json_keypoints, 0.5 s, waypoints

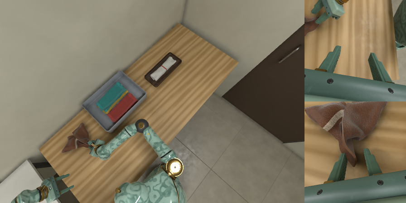R 676 58 34, 69 27 -67, 37 -93 1, 37. L 549 238 214, -18 -55 -81, -97 21 8, 60. Base. Camera 287 -216 1180, 24 -22 -94, -72 -69 -2
{"right": {"points": [593.0, 25.7, 114.5, 664.9, 84.9, 33.7, 686.2, 31.8, 34.0]}, "left": {"points": [571.4, 304.6, 311.4, 510.0, 246.9, 217.0, 588.4, 230.0, 210.6]}, "base": [0.0, 0.0, 0.000]}

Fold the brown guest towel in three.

{"right": {"points": [601.5, 28.9, 105.1, 673.5, 88.2, 24.4, 694.9, 35.2, 24.7]}, "left": {"points": [571.1, 304.5, 311.8, 509.8, 246.8, 217.4, 588.2, 229.9, 211.1]}}
